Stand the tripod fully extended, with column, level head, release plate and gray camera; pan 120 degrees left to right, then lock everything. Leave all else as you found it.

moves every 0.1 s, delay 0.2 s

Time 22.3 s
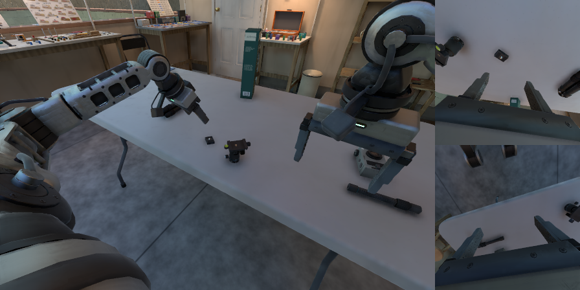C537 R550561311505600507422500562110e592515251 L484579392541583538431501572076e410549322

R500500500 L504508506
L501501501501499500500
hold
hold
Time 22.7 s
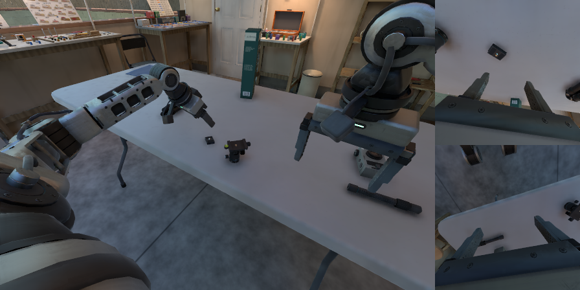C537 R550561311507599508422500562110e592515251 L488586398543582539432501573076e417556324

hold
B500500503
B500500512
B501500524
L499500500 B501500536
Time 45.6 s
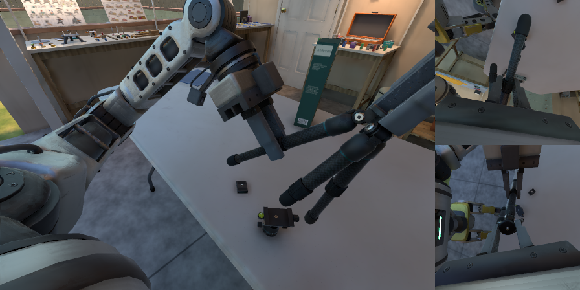C537 R541525293452587505543519588033e601497230 L524547306552575459558505582022e441552336

R499499499491508506500 L501499501506495495500
L500500500502499498520
hold
hold
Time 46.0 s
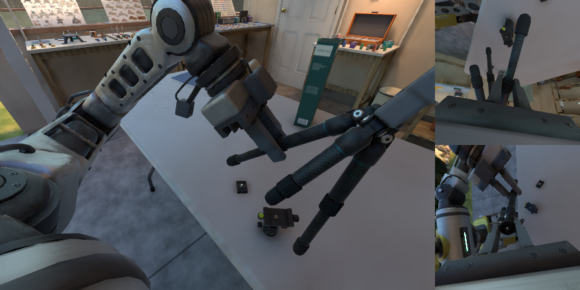C537 R541525293440580499557543570033e602499230 L524547307564574479544487589022e435550335

L500500500
L499498500
L493492502
R500499500500501500500 L486485504
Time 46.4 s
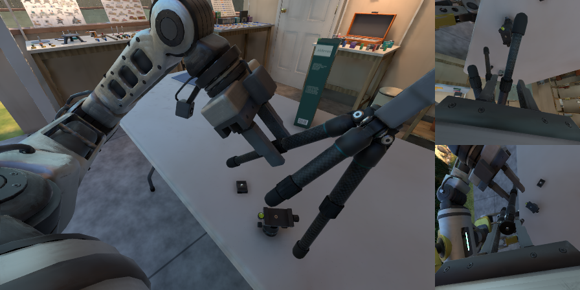C537 R541525293439579498557545569033e602499230 L524547307564574479544486589042e434551335

R500499500498505499500 L484484505
R501499500495511498500 L487487505
R504500500490524495500 L494496503497501496500e482500493
R506500500485535493500e493476483 L500506501492503491493
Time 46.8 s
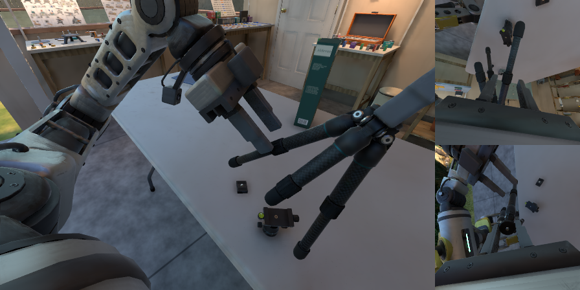C537 R541525293440580500561546565033e602499230 L519541309564574480544486589042e431548334

R507500500483543493500e490472480 L505515499488504488500
R508500500484546493500e488472479 L510519497486505487500
R509500500486546495500e486474479 L514522494486506486500
R508499500489544497500 L516522492486506486500
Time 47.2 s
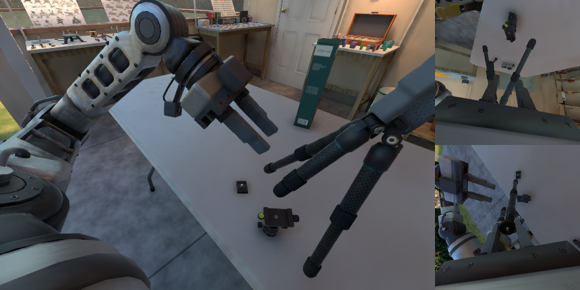C537 R543525293452587511587547513033e599490223 L520545309572561468546492588035e422551329

R505500500492534498500 L518520491489504490500
R503499500495523499500 L517516491494502495500
R502499500498511500500 L511509494497501498500
hold
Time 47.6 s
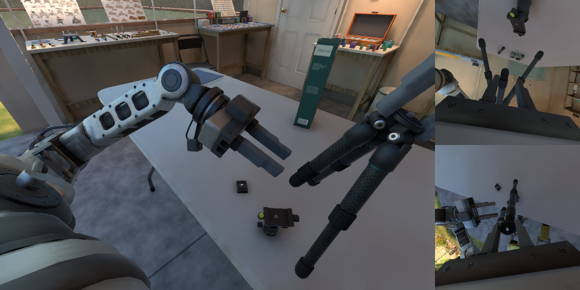C537 R546525293466591521581540457033e593480215 L527553306578541453552499585035e420563323

R500500500500500500500 L500500499
hold
hold
hold
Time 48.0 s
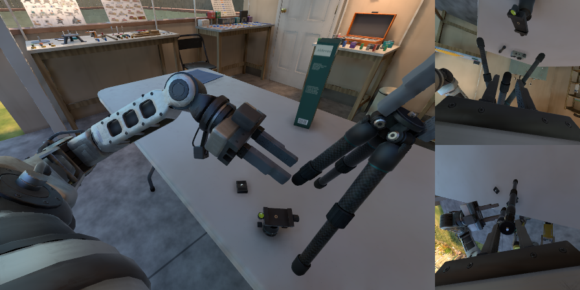C537 R546525293467592523578540452033e592479214 L528555304578539452553500585035e422566323

L505502496
L511505492
L512505492
L509504494
L504502497
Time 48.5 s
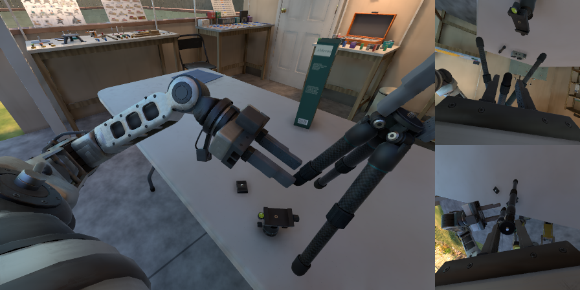C537 R546526293467592523578540452033e592479214 L531556303578539452553500585035e424567324

L501501499500500500481
hold
hold
L500500500
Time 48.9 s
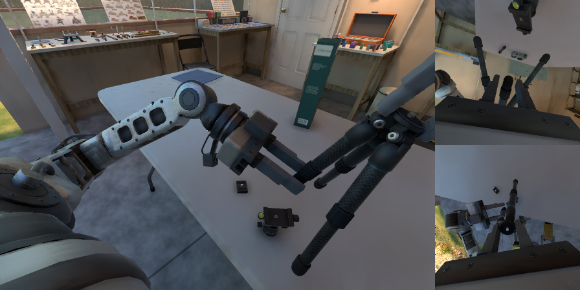C537 R546526293467592523578540452033e592479214 L533557301578539452553500585023e426568324

L498500501501500501500
L489503507504500507496
L478505514508500514500
L471505518510500517500
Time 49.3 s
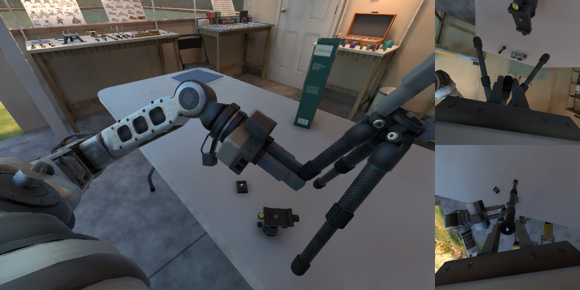C537 R546526293467592523578540452033e592479214 L532557302578541452553500585019e426568324

L468504519511500517500
L468503520510500516500
L469501519509500514500
L474503516506500509500
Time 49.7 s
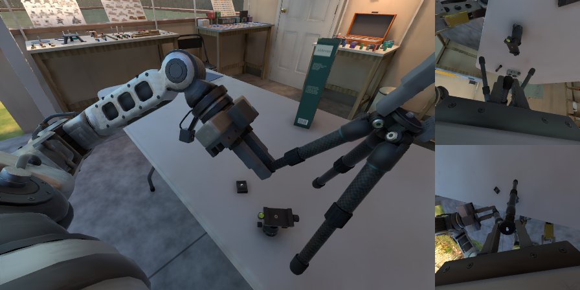C537 R546526293467591523578541452033e592479214 L520559309564566460553500585019e422558327

L481506512503500505500
L489505506
R501500499 L496502502501500501523
hold
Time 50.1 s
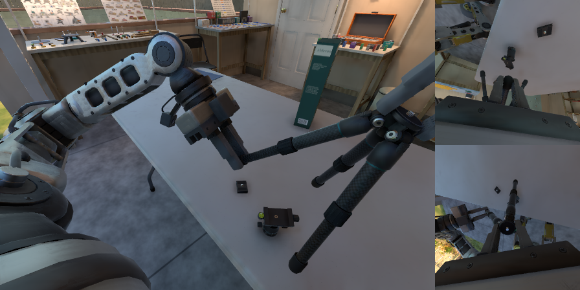C537 R546525294466591524577542452033e592479214 L510561315555576465553500585019e416551326

hold
hold
L502498499499500500500
R500499500501499500500 L512490492495504502500
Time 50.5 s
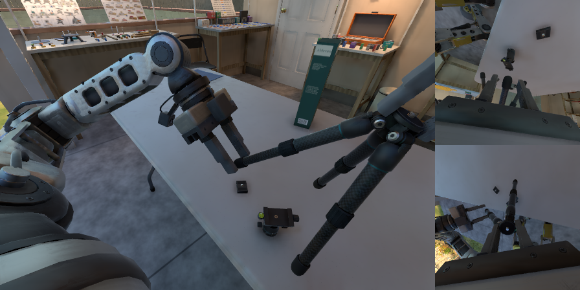C537 R546525293467592522578540452033e592479214 L510561316555576466553500585042e415551325

R500499500502498499500 L523480485491509505500
R501500500503498499500 L530474480486515509500
R500499500503498499500 L529473477482518512500
R500499500503498499500 L525476479484516510500
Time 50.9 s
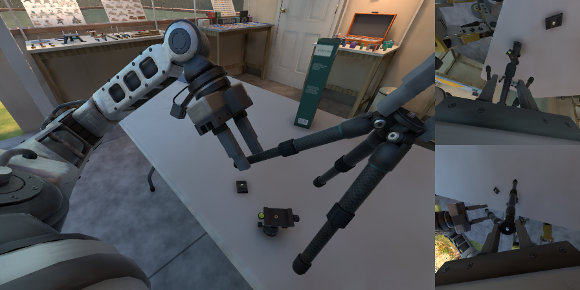C537 R546525293468592523579540454033e592479214 L516555311547575454560511579042e427554331

R500499501502498499500 L519482484489512507500
L510490491494506503500
L503497497498502501476
hold
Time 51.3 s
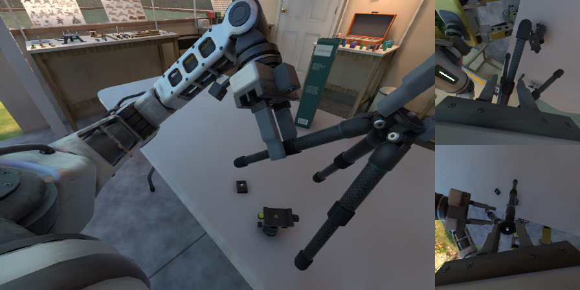C537 R546525294469592526581540457033e592479213 L526546304525568431572535560042e455554338

L500500500
hold
R500500499499501501500 L500499500501499499500
R499500499492508505500 L501500501505494496500
R499500498484516510500 L502500502511488492500
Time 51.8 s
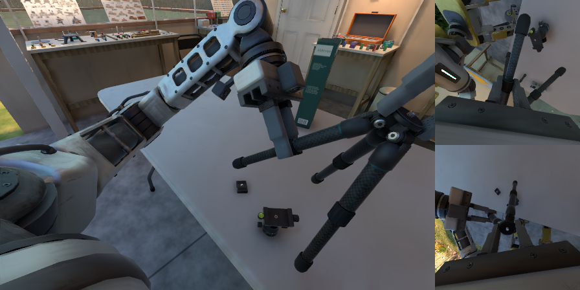C537 R546525294469591526581540458033e592479213 L526546303524568431572535560022e457554338

R498499497479521513500 L502500503515485490500
R498499497476524515500 L503500503517483489500
R498499497476525515500 L503500503517483488500
R497499498477523514500e498502510 L502500503516484489500
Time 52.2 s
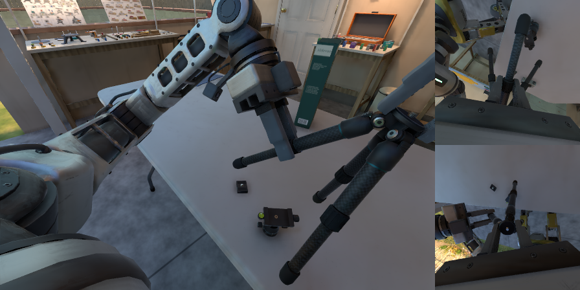C537 R546525293461591514565538434033e592479217 L527546304540574446564519574022e450552338

R497498498480519512500 L501499503514487490500
R498498499485515510500 L501499502510490492500
R500500499492508505500 L500499501506495496500
R500500500497503502500 L500499500502499498520
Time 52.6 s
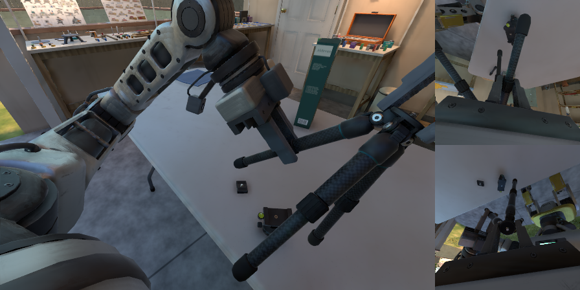C537 R545525292445583500531521407033e591481221 L528546305561576477545491589022e442550337

hold
R500500500
hold
L499499500
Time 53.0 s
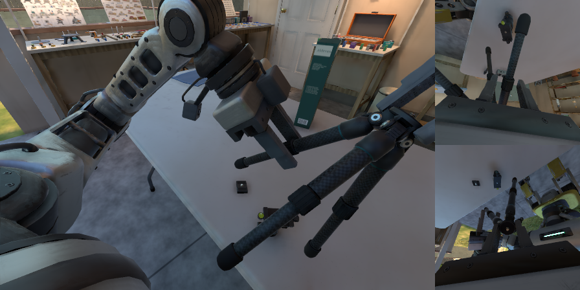C537 R545525292441581499523515404033e592482222 L528546305565574483541485590042e440550337

L493492502
R501499500500499500500 L487485504
R504501501501498496500 L486484504
R511504504502496491500 L490487504
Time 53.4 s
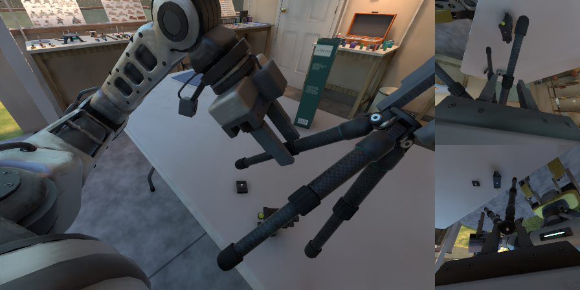C537 R545525292441581498523515404033e592481222 L526544306565574483541485590042e439549336

R528512508504494483500 L496493504
R544520512505491475500 L501498505
R552525514505491471500 L504501504
R553528513505491470500 L505503503
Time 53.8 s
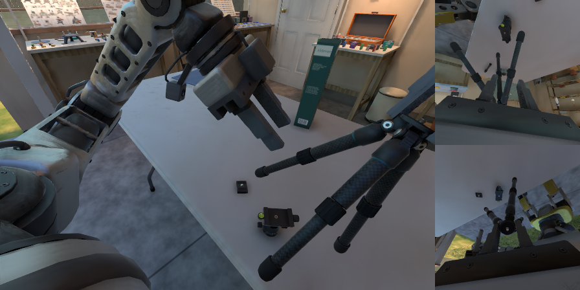C537 R553529294458591498533513407033e589480224 L522539308565574483541485590042e436546336

R542529509504493475500 L506504503
R528527505503496483500e500502504 L506503502
R513519502501498491500e504505503 L504502501
R505511501
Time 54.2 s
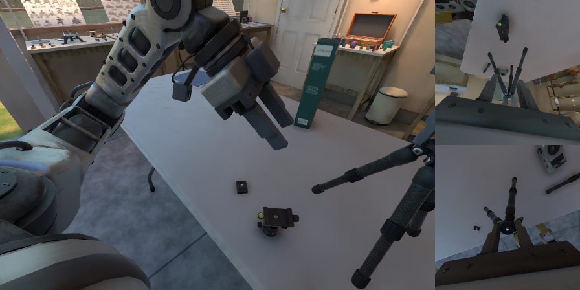C537 R573541299496600501547503412033e585479227 L525540309565574483541485590042e438547337

R500508500
R499510500
R500510500
R500508500
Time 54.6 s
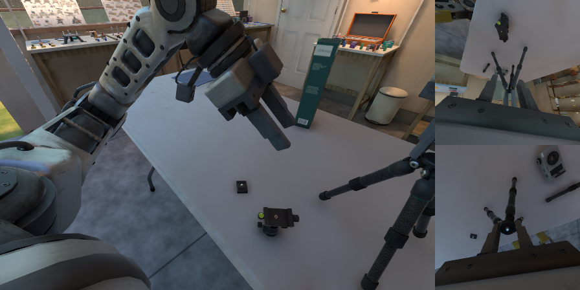C537 R575547299501600502548501412033e587481228 L525541309565574483541485590042e439547337

hold
R499504499
R499504499500500500500
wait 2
R499505498500500500523
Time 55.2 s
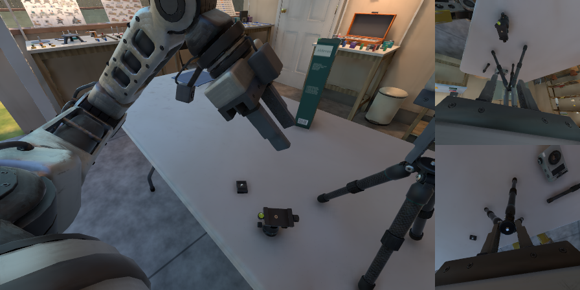C537 R575548300501600502548501412033e587481229 L525541309565574483541485590042e439547337

hold
R500502500
L500500500
R500494500
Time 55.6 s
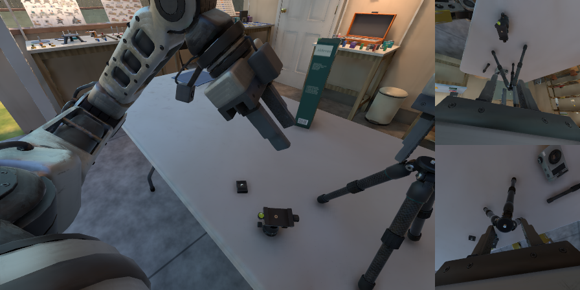C537 R575550299502600502548501412056e587481229 L525541309565574483541485590042e439547337

R500485500
R500478498 L500501499499501501500
R501479494 L499501498498504503500
R507487484500492500500 L495501494495510506500
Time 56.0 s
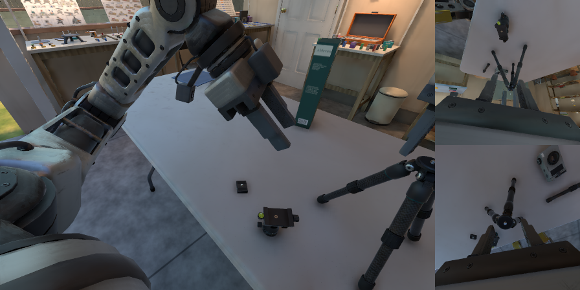C537 R575546299501600502548501412056e587481228 L525541309565574483541485590042e439547337

R514497469501479501500 L491502488493515508500
R519508457501467501500 L488503483492517508500
R520519454501460501500e532516455 L486502481492516508500
R520526456501456500488e530523456 L485501481492515508500
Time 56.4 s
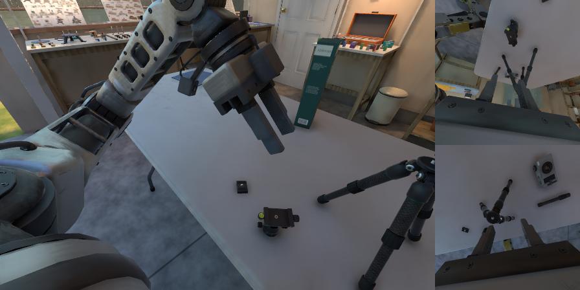C537 R579542289500600503565502424056e591480220 L523542306554578467556496583042e442548337

R521531458502456500500e529529457 L484500481492514507500
R521534460502457500500e526533459 L484500480492514506500
R520537462502458500500e522537461 L484499480492513506500
R519540464502459499500e520546462 L484499481492513506500
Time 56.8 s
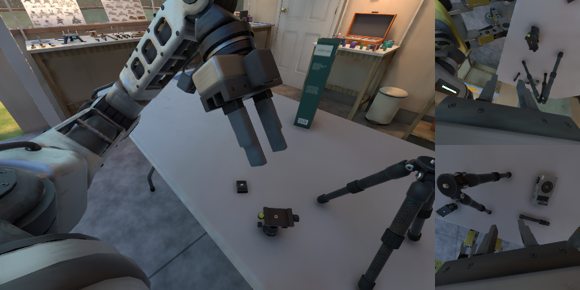C537 R588553271497600505597504478044e604490200 L516542297536577448572512568042e445549338

R519542467502459499500 L484498481492513506500
R518543470503460499500 L484498481492513505500
R516545473503461499500e504540470 L483497481491513505500
R513543479502469499500e502534477 L486497484492512505500
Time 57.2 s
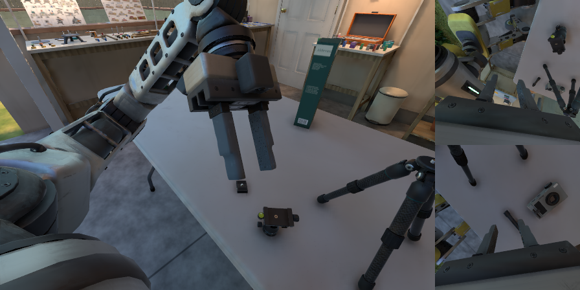C537 R596571256494600507592502539044e613508183 L509541289518573434582526550042e448551338

R509536487501483500500e501525486 L490498489493511505500
R504524493501493500500e500515493 L494498494494508503500
R502511497e500508497
Re500502500 L499500500
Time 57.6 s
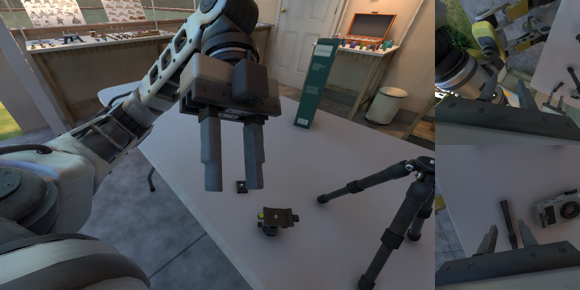C537 R601588248492599507572501570044e614522173 L503540283501565424587536532042e451553338

hold
hold
hold
R498514502500501500500
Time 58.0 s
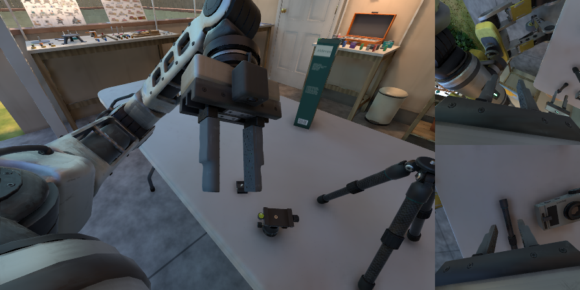C537 R601589247492599508571500570044e614524172 L503540283499564423588537530042e452554337

R496527504
R496529503
R498523502
R499513501
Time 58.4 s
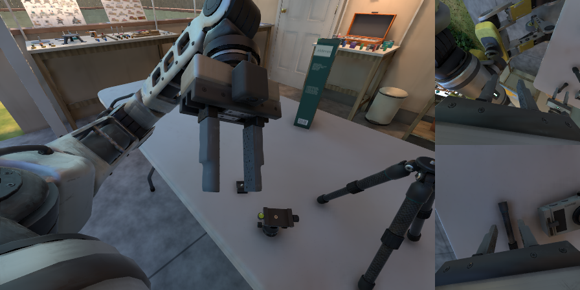C537 R600597248492599508572500570044e615525174 L503540283499564423588537530042e452554337

hold
hold
R500500500500500500466
R500500500
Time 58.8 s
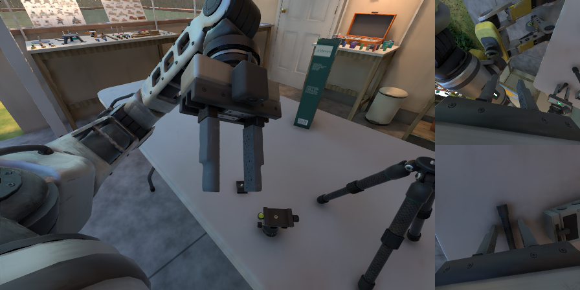C537 R600601249492599508572500570044e615527176 L503540283500564423588537530042e452554337

hold
hold
R500498500
R500490500500500500494
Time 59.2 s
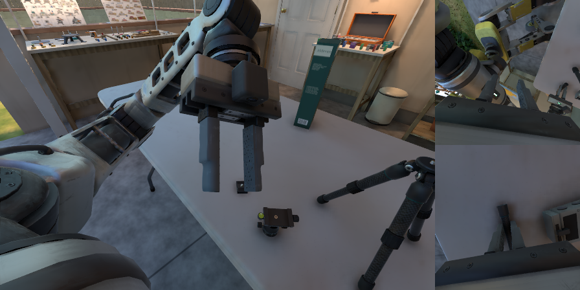C537 R600601249492599508572500570015e615527176 L503540283500564423588537530042e452554337

R500481500
R500480500 L500500500501500501500
R500483500500500500504 L499500499502500502500
R500491500 L494501494505500506500
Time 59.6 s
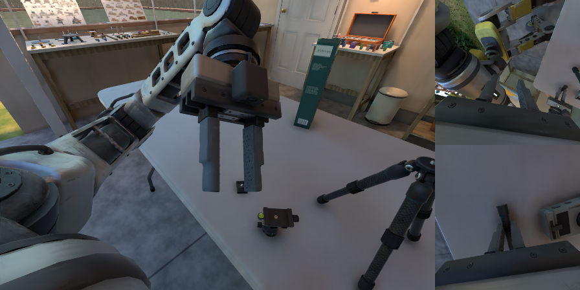C537 R600596249492599508572500569015e615526175 L503540283499564423588537530042e452554337

R500498500 L489502490508500510500
R500504500 L490501491506500508500
R500507500 L494500494503500505500
L497500497
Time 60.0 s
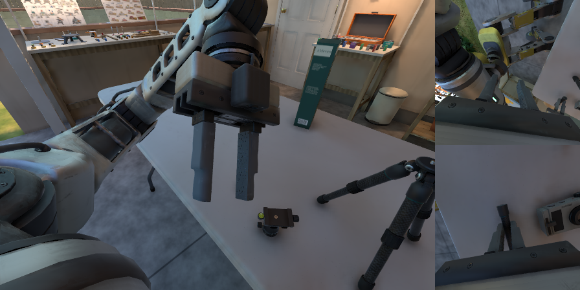C537 R600593249492599508572500570015e615525174 L500541280493570429584543534042e454551338

hold
R500500500
hold
hold
R500499500 L500499500
